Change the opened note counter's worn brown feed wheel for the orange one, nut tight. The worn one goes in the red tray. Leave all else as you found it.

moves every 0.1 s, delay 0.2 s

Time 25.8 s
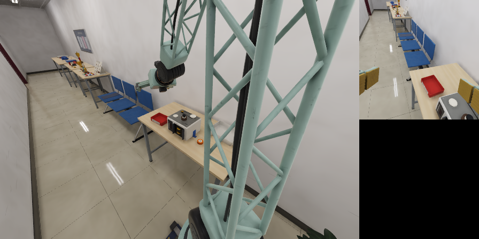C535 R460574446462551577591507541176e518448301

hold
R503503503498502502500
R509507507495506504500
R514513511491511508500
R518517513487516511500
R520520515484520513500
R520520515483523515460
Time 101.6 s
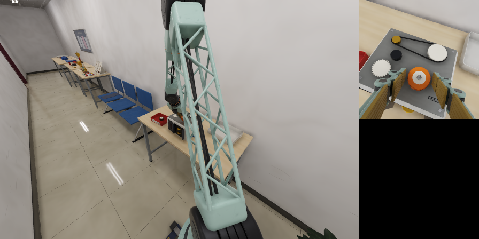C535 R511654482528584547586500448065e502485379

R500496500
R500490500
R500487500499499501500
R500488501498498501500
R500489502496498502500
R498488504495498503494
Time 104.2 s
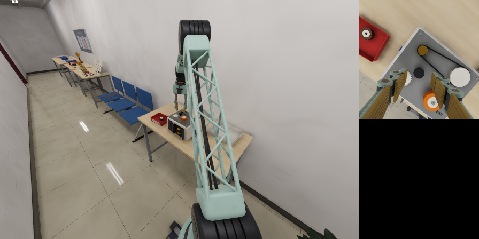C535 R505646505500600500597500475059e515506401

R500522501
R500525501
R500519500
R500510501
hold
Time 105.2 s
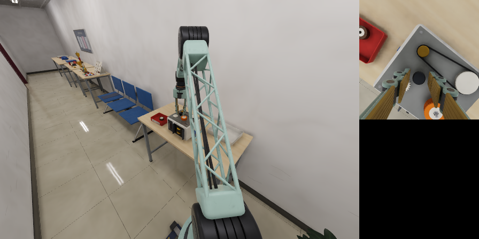C535 R505656505500600500597500474044e514511405

hold
hold
hold
R500500500500500500490
hold
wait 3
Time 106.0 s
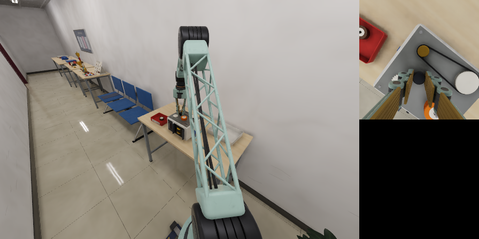C535 R505656505500600500597500475028e514511405

R500496500
R500491499
R503483492500499500500
R506478485500497500500
R508478477500496500500
R510482472499496500500
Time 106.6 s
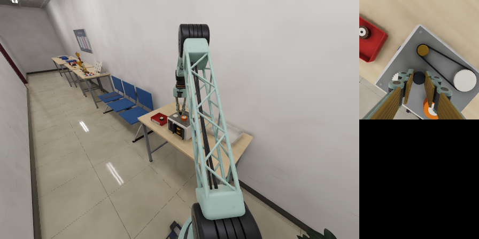C535 R505652504500600500597500475027e515508402

R511487470499496499500
R511489470498496499500
R509495476
R507499483498499500500
R503501491
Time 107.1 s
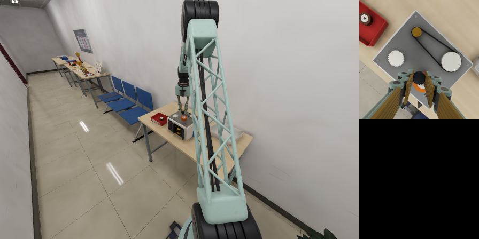C535 R511643488500600502599500483027e518491388

hold
hold
hold
hold
R500502500
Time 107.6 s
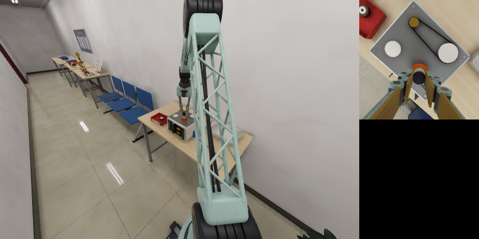C535 R512643484500600500599500484027e519491387

R500505500
R500506500
R500506500
R500505500
R500506500
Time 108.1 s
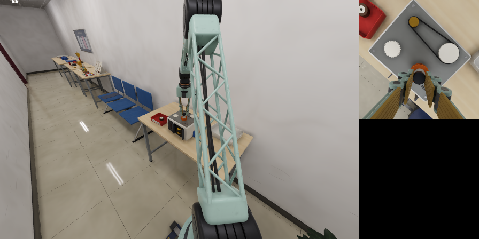C535 R512645484500600500599500484027e518492388

R500505500
R500500500
hold
hold
hold
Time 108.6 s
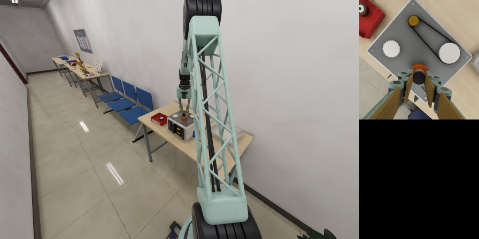C535 R512646484500600500599500484027e519492389

hold
hold
R500500500500517500500
R500501500500534500500
R500501500500540500500
R499501500500540500500
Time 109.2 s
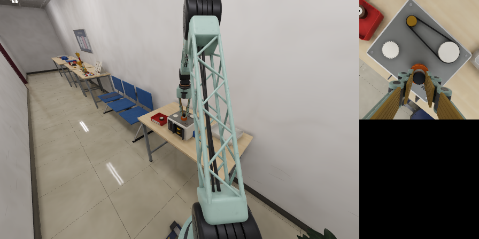C535 R512646484500600500594500466027e519492389

R499501500500540500500
R500501500500540500500
R500501500500540500500
R500501500500540500500
R499501500500540500500
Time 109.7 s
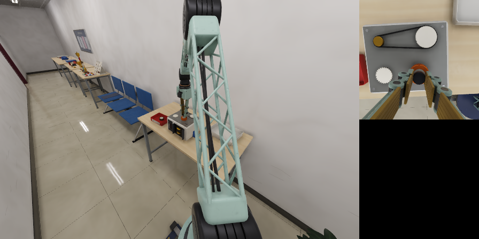C535 R512646484500600500550500413027e518492389

R499501501500540500500
R499501501500540500500
R500501501500541500500
R500501501500540500500
R499501501501540500500
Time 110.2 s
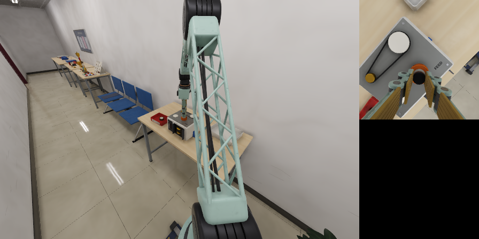C535 R512646484501600500475500403027e518492389

R499501501501540500500
R499501501500540500500
R500501501501540500500
R500501501501541500500
R500501501501541500500
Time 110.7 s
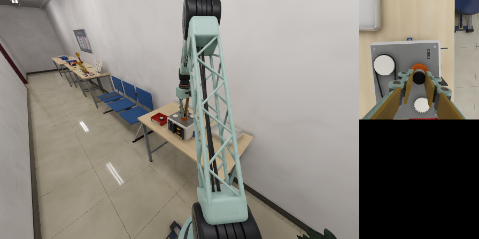C535 R512646484501600500414500449027e518492389

R500501501500540500500
R500501501500540500500
R500501501501540500500
R500501501501540500500
R500501501500540500500
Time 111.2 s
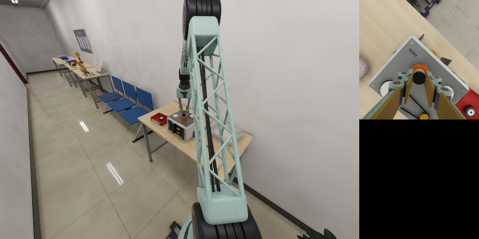C535 R512646484500600499403500525027e518492389

R500501501500540500500
R500501501501540500500
R500501501501540500500
R500501501501540500500
R500501501501540500500
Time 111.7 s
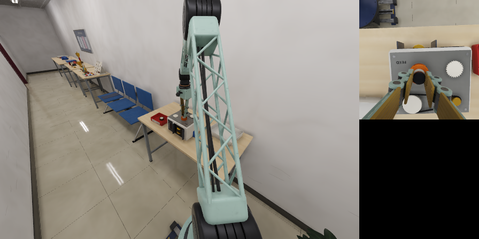C535 R512646484500600500449500586027e518492389

R500501501501540500500
R500501501501540500500
R500501501501540500500
R500501500501540500500
R500501500501540500500
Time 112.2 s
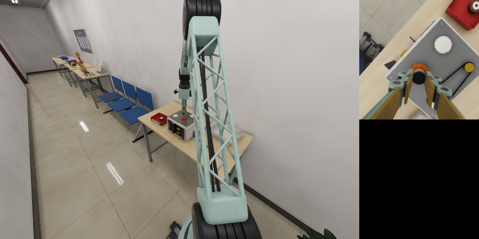C535 R512646484500600500523500597027e518492389

R500501500501540500500
R500501500501540500500
R500501500500535500500
R500501500500526500512
R500501500501515500500
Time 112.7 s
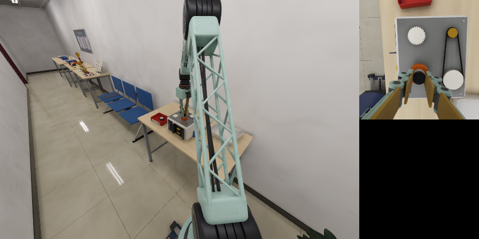C535 R512647484500600500585500553027e518492389

R500501500501506500500
R500500500500502500500
hold
hold
hold
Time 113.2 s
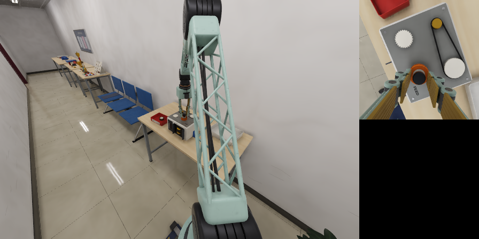C535 R512647484500600500596500528040e519492389

hold
R500500500500483500500
R500500500500466500500
R500500500500461500500
R500500500500461500500
R500500500500461499500
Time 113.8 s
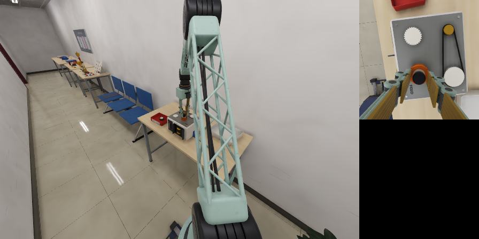C535 R512647484500600500582500558040e519492389

R500500500500461499500
R499500500500461500500
R500500500500462500500
R500500500500462500500
R500500500500461500500
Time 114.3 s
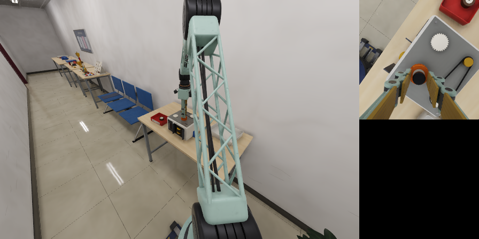C535 R512647484500600500520499598040e518492389

R500500501500461500500
R500500500500461500500
R500500500500462500500
R500500500500462500500
R500500500500461499500
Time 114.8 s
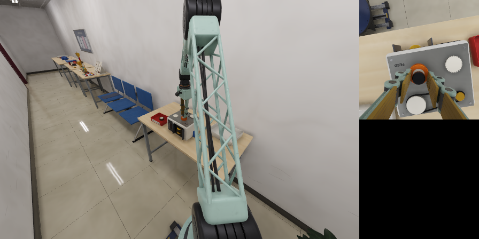C535 R512647484500600501447499585040e518492389

R500500500500461499500
R500500500500461500500
R500500500499461500500
R500500500499462500500
R500500500500462500500
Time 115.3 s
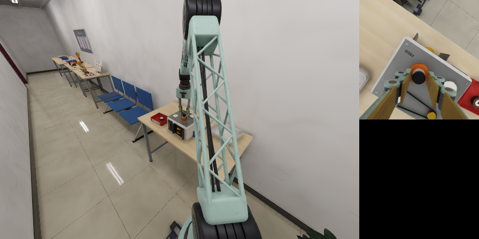C535 R512647484500600500403500526040e518492389

R501500500500461500500
R500499500500461500500
R500500500500462500500
R500500500500461500500
R500500500500461500500
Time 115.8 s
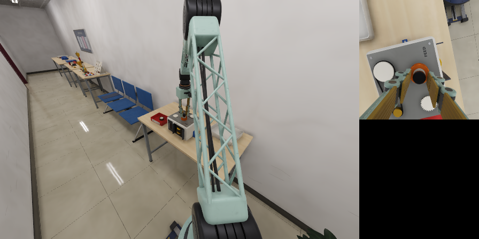C535 R512647484500600500415500447040e519492389

R500500500500462500500
R500500500500461500500
R500500500500461500500
R500500500500462500500
R500500500501462500500
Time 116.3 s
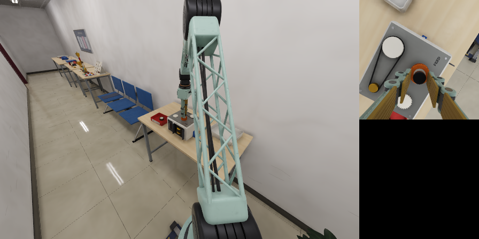C535 R512647484500600500468500405040e519492389

R500500500501461500500
R500500499500461500500
R500500500500461499500
R500500501500461499500
R499499500500461500500
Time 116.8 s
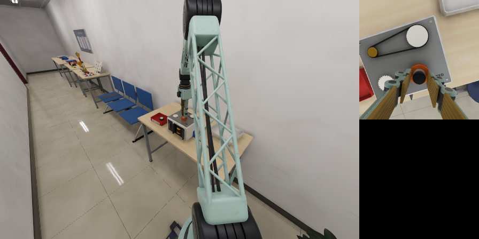C535 R512647484500600500542500409040e519492389

R500500500500462500500
R500500500500462500500
R500500500500464500500
R501500500500472500500
R500500500500481500481
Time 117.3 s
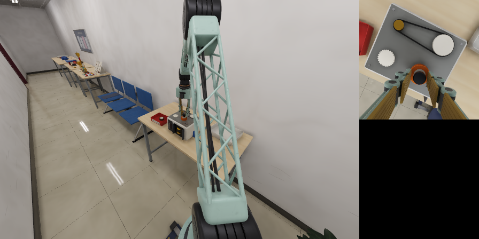C535 R512646484500600500592500462040e518492389

R500500500500490500500
hold
R500500500500500500500
hold
hold
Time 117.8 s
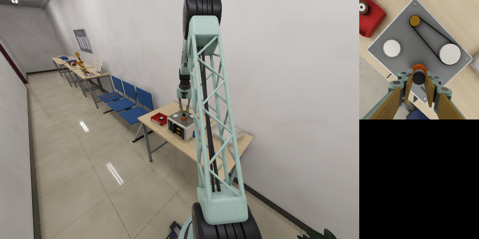C535 R512647484500600501599500486028e518492389

R500500500500500500490
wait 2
R500500500500517500500
R500500500500534500500
R499500500500539500500
R499500500500538500500
